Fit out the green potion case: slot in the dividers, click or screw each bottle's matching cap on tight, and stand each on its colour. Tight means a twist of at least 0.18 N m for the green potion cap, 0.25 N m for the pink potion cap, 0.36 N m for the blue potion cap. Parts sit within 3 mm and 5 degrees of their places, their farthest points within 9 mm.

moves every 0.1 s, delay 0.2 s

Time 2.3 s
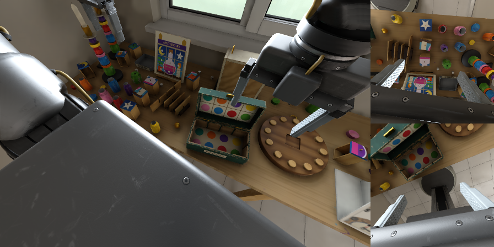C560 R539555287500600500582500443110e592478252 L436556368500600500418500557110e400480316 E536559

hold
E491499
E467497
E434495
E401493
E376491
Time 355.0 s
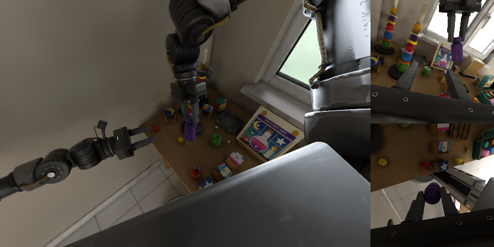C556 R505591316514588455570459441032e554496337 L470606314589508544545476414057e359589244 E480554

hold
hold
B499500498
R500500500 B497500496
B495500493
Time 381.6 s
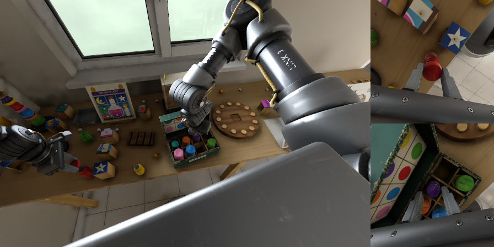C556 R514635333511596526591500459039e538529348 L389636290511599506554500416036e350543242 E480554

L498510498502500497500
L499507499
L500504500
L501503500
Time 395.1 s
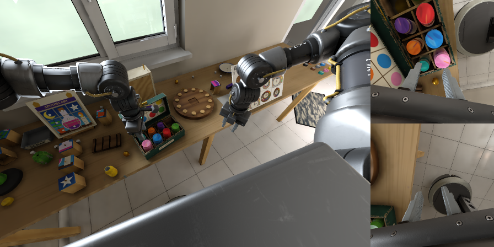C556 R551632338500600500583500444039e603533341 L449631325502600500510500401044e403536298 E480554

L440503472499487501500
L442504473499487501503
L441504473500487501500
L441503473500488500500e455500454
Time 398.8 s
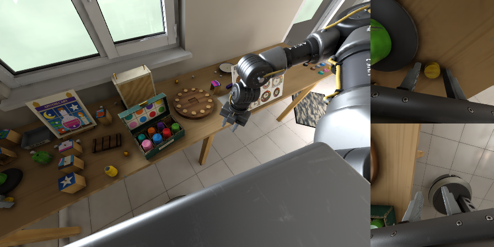C556 R551632338500600500583500444039e603533342 L313663260500600500591500459047e345557221 E480554

hold
L500500500500500500460
L500500500500500500460
L500500500500500500460
L500499500500500500460
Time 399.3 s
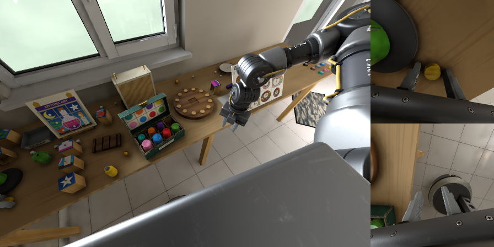C556 R551632338500600500583500444039e603533342 L313664260500600500591500459047e345558221 E480554

hold
hold
hold
hold
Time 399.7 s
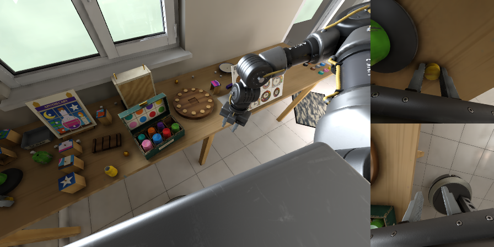C556 R551632338500600500583500444039e603533342 L313663260500600500591500459030e345558221 E480554

L501491500
L501481500
L501468500
L504461500500502500500
L513462503500507500500
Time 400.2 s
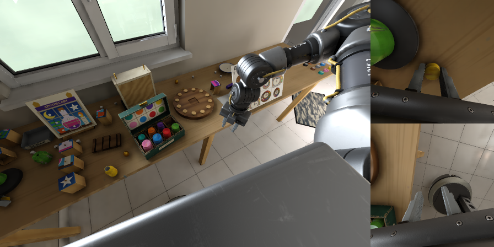C556 R551632338500600500583500444039e603533341 L313659260500600500591500459030e345556219 E480554

L525469507500513500500
L540476512500520500500
L551481514499526499500e500488496
L558486516499529499500e500488503
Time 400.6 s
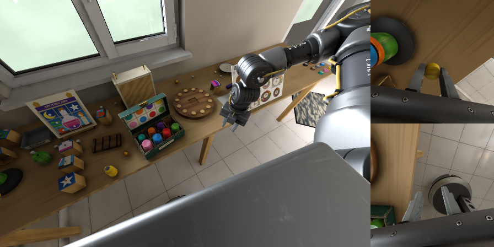C556 R551632338500600500583500444039e603533342 L320644262499600500585501448030e345549213 E480554

L560489518500529499500
L560491518500529500500
L561492518500530499500
L560492518500529499500
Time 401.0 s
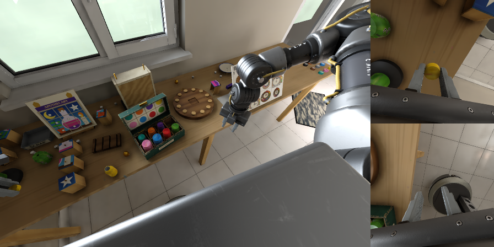C556 R551632338500600500583500444039e603533342 L343639269499600500558501419030e345545213 E480554

L560492517500529499500
L561492517500529499500e508488540
L561491518500529500500e511487546
L560491518499529500500
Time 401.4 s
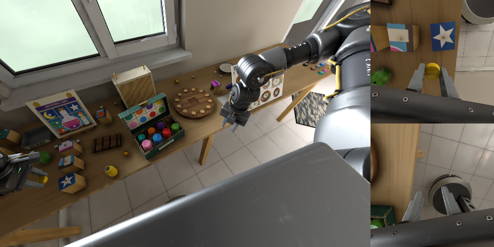C556 R551632338500600500583500444039e603533342 L367636277500600501521501402030e346543223 E480554

L561491518499529499500
L560493517500528499500
L559495517500526499500e527493554
L553498515500518500500e529494551
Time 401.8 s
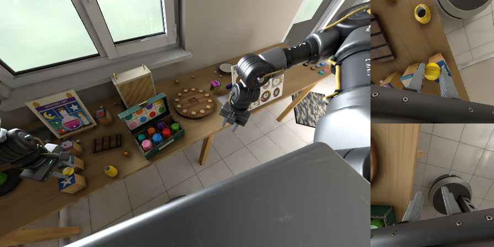C556 R551632338500600500583500444039e603533342 L391632284500600500480500402030e351538243 E480554

L545500513500510500500e528497543
L534502509e522500531
L522502507
L510501503
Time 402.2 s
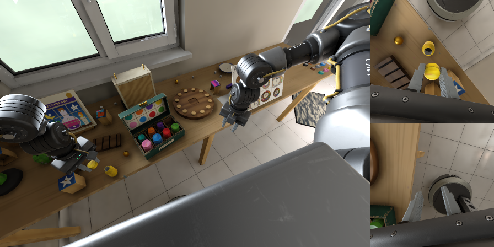C556 R551632338500600500583500444039e603533341 L412631291499600500458500409030e364536267 E480554

L503501501
hold
L500500500
hold
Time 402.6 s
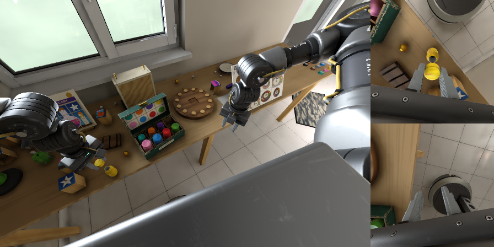C556 R551632338500600500583500444039e603533342 L415632292500600500459500409030e366536270 E480554

L500504499499500497500
L501512499496500492500
L500521498494500487500
L499526499493500484500
L497526500493500485500
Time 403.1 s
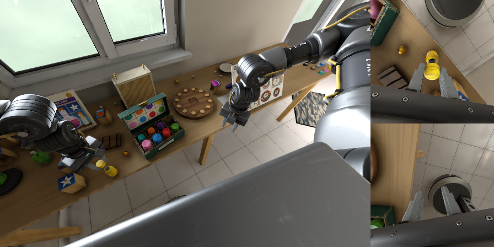C556 R551632338500600500583500444039e603533342 L416635292507600497459500409030e364539268 E480554

L496520502495500489500
L496513502497500494500
L498508501
L500505500
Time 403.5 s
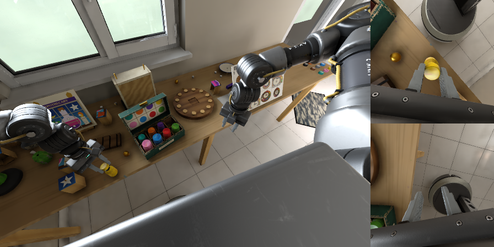C556 R551632338500600500583500444039e604533341 L414645292525596488459500409030e359550261 E480554

L500504500
L501502500
L502501499501500502500
L503500498502500504500
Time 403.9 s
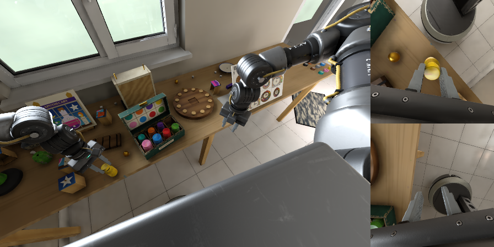C556 R551632338500600500583500444039e603533342 L414646292526596488459500409030e359551261 E480554

L503501498504500507500
L502501499505500510500
L502502499506501512500
L501502500506500513500
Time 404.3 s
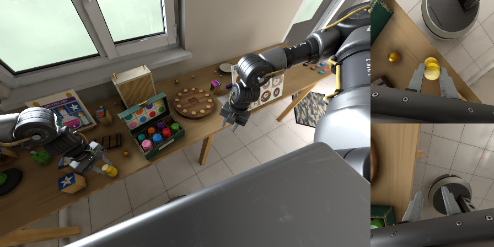C556 R551632338500600500583500444039e603533342 L415647291519598492459500409030e360551263 E480554

L500502500506500511500
L499502501504500508500
hold
L499502500
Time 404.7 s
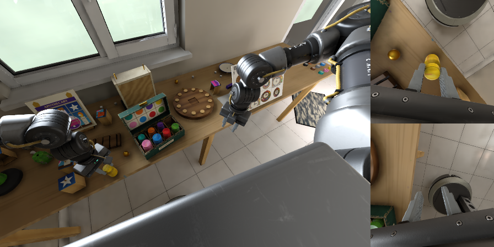C556 R551632338500600500583500444039e603533341 L415648291503600499458501409030e364550269 E480554

L499504500
L499505500
L500504500
L500502500
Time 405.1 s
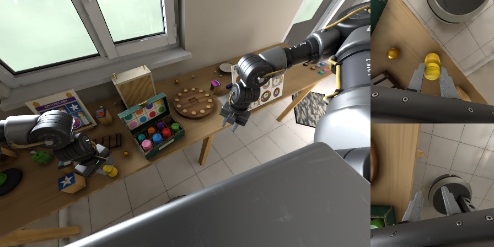C556 R551632338500600500583500444039e603533342 L415649292501600500458500409030e366550271 E480554

L500501500
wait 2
L500505500
L500508500e502503502
L500511500
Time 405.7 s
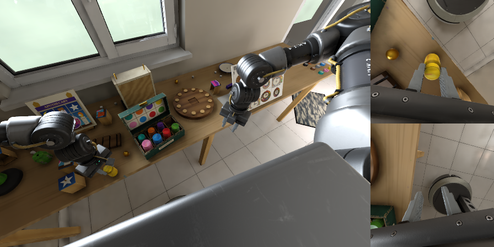C556 R551632338500600500583500444039e603533342 L415650292501600500458500409030e366551271 E480554

L500514500
hold
hold
hold
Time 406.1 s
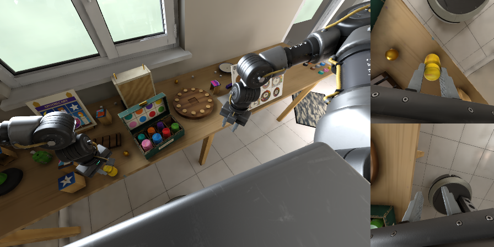C556 R551632338500600500583500444039e603533342 L415650292500600500458500409031e365551272 E480554

L499510500
hold
L499507500500500500504
L499502500
L499500500500500500510
L499500500500500500505
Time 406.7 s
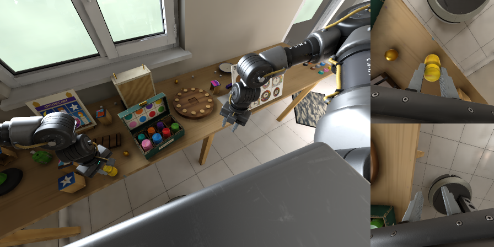C556 R551632338500600500583500444039e603533342 L415651292501600500458500409030e366551272 E480554

hold
hold
L500498500
L500497500
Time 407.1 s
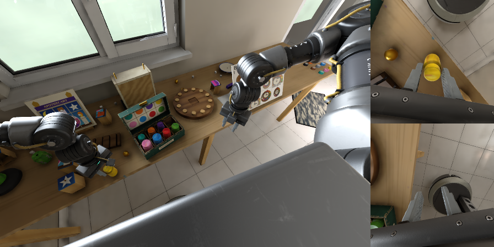C556 R551631338500600500583500444039e604533341 L415650292501600500458500409035e366551271 E480554

L500496500500500500465
hold
hold
hold
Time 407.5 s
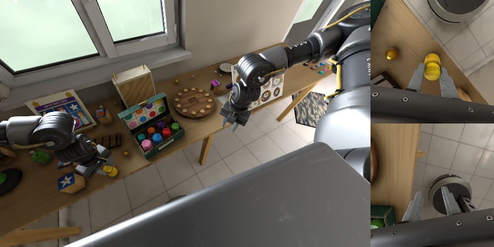C556 R551632338500600500583500444039e604533341 L415650292501600500458500409030e366550271 E480554

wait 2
L500494500
L500487500
L500484500
L500486500
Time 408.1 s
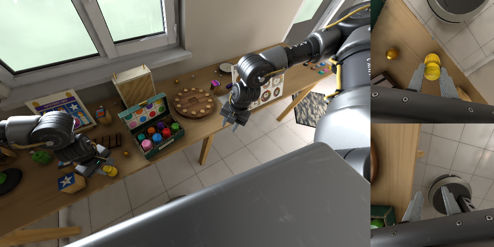C556 R551632338500600500583500444039e603533341 L415649292501600500458500409030e366550271 E480554

L500491500
hold
hold
hold
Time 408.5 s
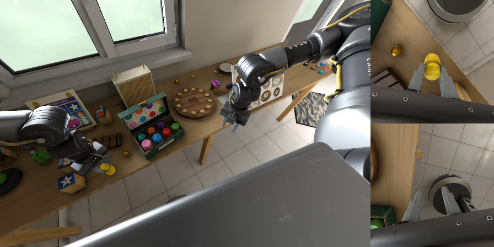C556 R551632338500600500583500444039e603533341 L415643292501600500458500409030e365546270 E480554

L500491500
L501482500
L505474504
L512472508499501500500
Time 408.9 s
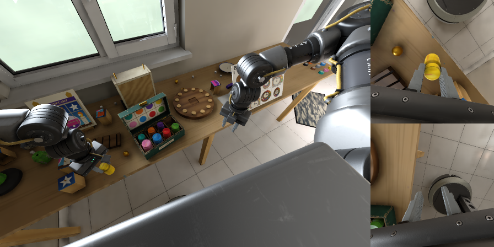C556 R551632338500600500583500444039e604533341 L415641292501600500458501409030e365545270 E480554

L524475518499504500500
L534479526500505500500e532481529
L542481533500506500500e540481534
L546480536500507500500
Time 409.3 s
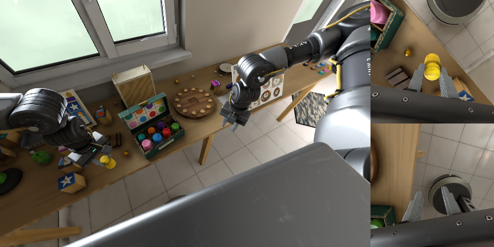C556 R551631338500600500583500444039e604533342 L421631297501600500455500411030e369537274 E480554

L547479537500507500500
L547479536501507500500
L547479536501507500500e554475523
L546480536500506500500e554474519
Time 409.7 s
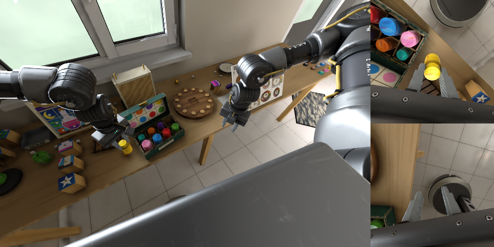C556 R551632338500600500583500444039e603533341 L439623312500600499447500415030e386530287 E480554

L541481532500506500500
L535484527501505500500
L525489520501504500500
L516493513
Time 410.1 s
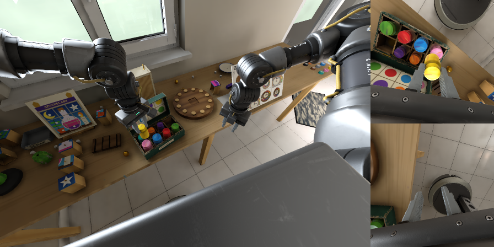C556 R551632338500600500583500444039e603533341 L456615325500600499440499420030e406522296 E480554

L508496506500501500500
hold
L500500500
hold
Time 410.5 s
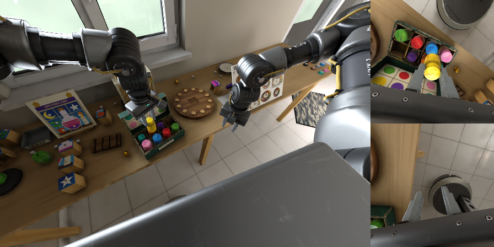C556 R551632338500600500583500444039e603533341 L463612330500600500438499422030e416520298 E480554

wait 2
B501500498
B503500495
B505500492
B507500489
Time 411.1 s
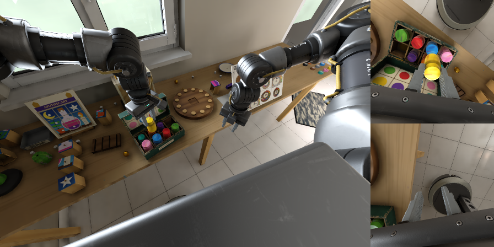C556 R551632338500600500583500444039e603533342 L463612331500600500438500422030e416520298 E480554

B508500488
B509500486
B509500485
B510500484
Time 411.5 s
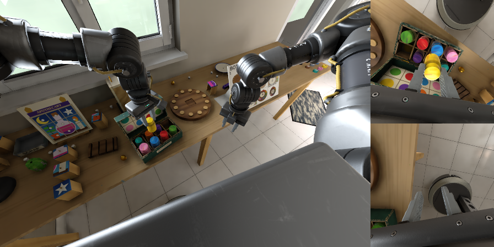C556 R551632338500600500583500444039e603533341 L463612330500600500438499422030e416520298 E480554

B510500484
B510500483
B510500484
B509500485
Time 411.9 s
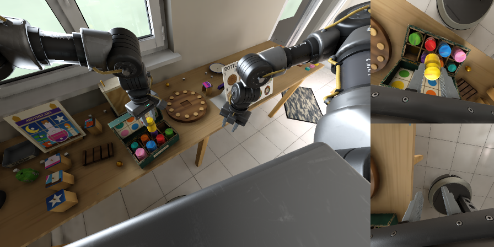C556 R551632338500600500583500444039e603533342 L463612330500600500438499422030e415520297 E480554

B508500486
B507500488
B506500490
B505500492
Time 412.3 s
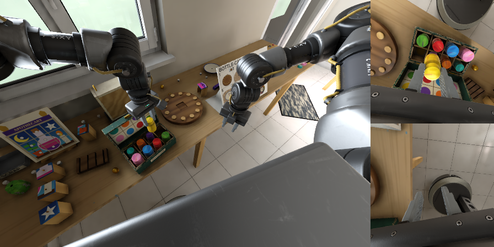C556 R551632338500600500583500444039e603533342 L463612330500600500438499422030e416520297 E480554

B503500495
B502500498
B502500497
B504500493
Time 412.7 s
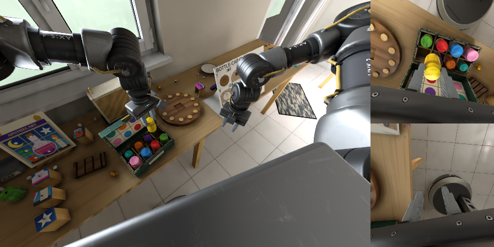C556 R551632338500600500583500444039e603533341 L463613330500600500438499422030e416520298 E480554

B505500491
B505500492
hold
hold
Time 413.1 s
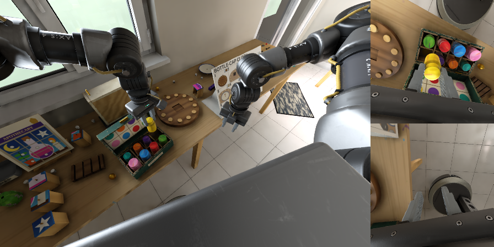C556 R551632338500600500583500444039e603533342 L463612330500600500438500422030e416520298 E480554

hold
hold
hold
hold
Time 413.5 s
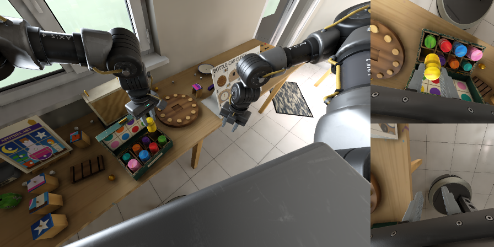C556 R551632338500600500583500444039e603533342 L463612331500600500438500422030e416520299 E480554

L499507504500497500500
L498514508500493500500
L497521513500488500500
L496525516501486500500
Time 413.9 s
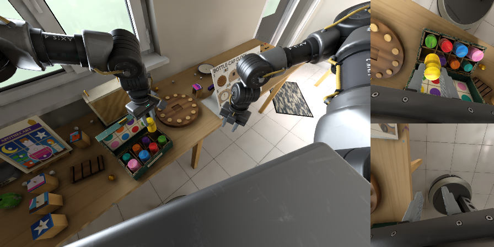C556 R551632338500600500583500444039e603533342 L462614331499600500440499420030e416521298 E480554

L497523514501488500500
L498517509501492500500
L499508504500496500500
L499502500500498500500
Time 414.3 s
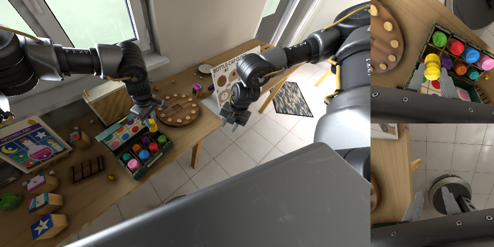C556 R551632338500600500583500444039e603533341 L461623337500600500454500411030e417529301 E480554

L500500499
hold
hold
L500509500
L499519500500500499500
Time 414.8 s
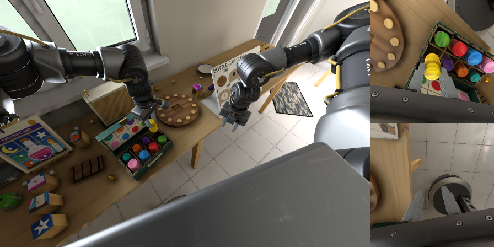C556 R551632338500600500583500444039e603533342 L461625338500600500457500410030e418531302 E480554

L499527500
L499529500500500499500
L500531499
L500531500
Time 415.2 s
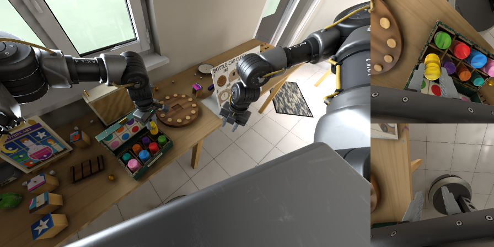C556 R551632338500600500583500444039e603533342 L461631338500600500457500410030e418535302 E480554

L500528500
L500524500
L500516500
L500510500
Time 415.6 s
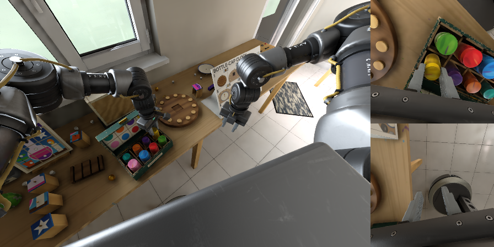C556 R551632338500600500583500444039e603533341 L461643338501600499456500410030e419544303 E480554

L500505500
hold
hold
L500501499
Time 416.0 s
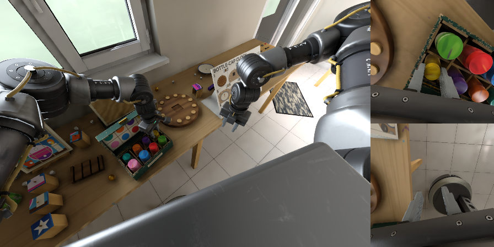C556 R551632338500600500583500444039e603533341 L461649338501600499456500410030e420548304 E480554

L500502499
L500502500
hold
hold
L499501500
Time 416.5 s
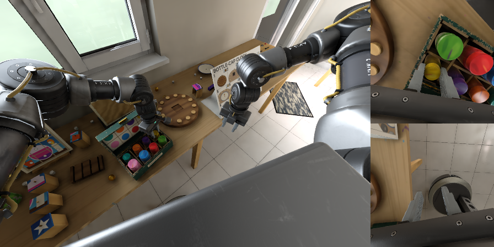C556 R551632338500600500583500444039e603533342 L461649338501600500456500410030e420548304 E480554

L499500500
L498501500
L498503500
hold
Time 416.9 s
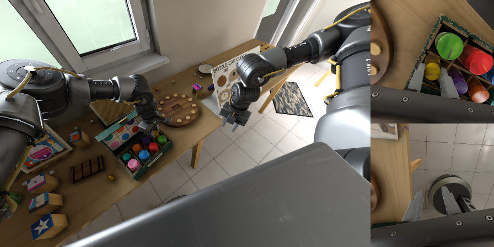C556 R551632338500600500583500444039e603533341 L461649338501600500456500410030e419548304 E480554

L499504500
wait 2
L499504500499500500510
L499504500499500500507
L499504500500500500500
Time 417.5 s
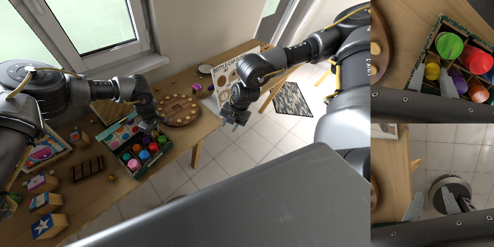C556 R551632338500600500583500444039e603533342 L460649338501600500456500410030e419548304 E480554

hold
L499499498
L499491498
L500478499
